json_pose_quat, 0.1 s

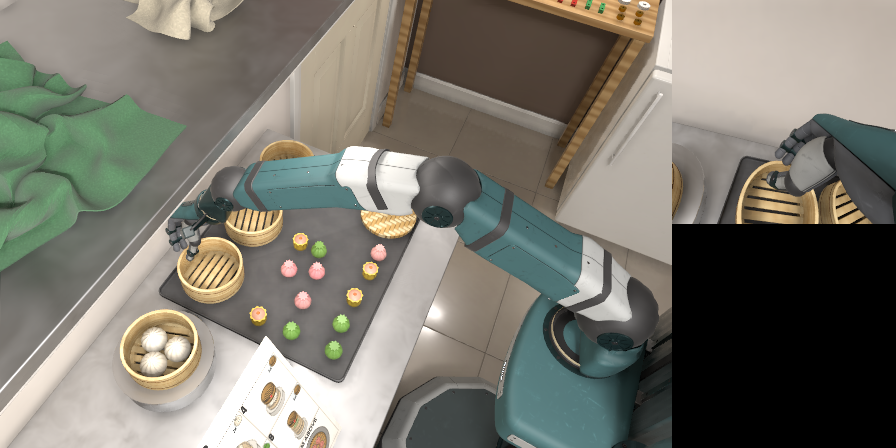R 788 172 131, -4 32 -95, 96 -25 -13, 21, tips 15 29 124, 21 64 125, 4 65 126. Base. Camera 300 545 1016, 24 -54 -81, -87 -49 7
{"arm": {"position": [0.788, 0.172, 0.131], "rotation": [0.142, -0.787, -0.595, -0.083], "gripper": 0.021, "thumb": [0.015, 0.029, 0.124], "index": [0.021, 0.064, 0.125], "middle": [0.004, 0.065, 0.126]}, "base": [0.000, 0.000, 0.000]}

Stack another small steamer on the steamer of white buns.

{"arm": {"position": [0.792, 0.154, 0.127], "rotation": [0.170, -0.821, -0.534, -0.106], "gripper": 0.020, "thumb": [0.015, 0.029, 0.125]}}
